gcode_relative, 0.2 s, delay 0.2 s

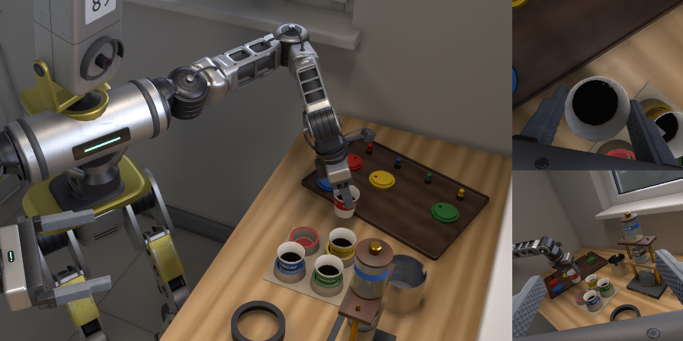R 434 -141 389, 23 97 -7, 96 -24 -14, 110. L 333 461 101, 17 27 -95, 85 -53 0, 58. Base. Camera 1036 -279 1025, -62 43 -65, 57 82 0

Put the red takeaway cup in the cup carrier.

T2 G91 G1 X-4.3 Y-43.1 Z2.1 A-0.2 B0.2 C0.3 S55.2
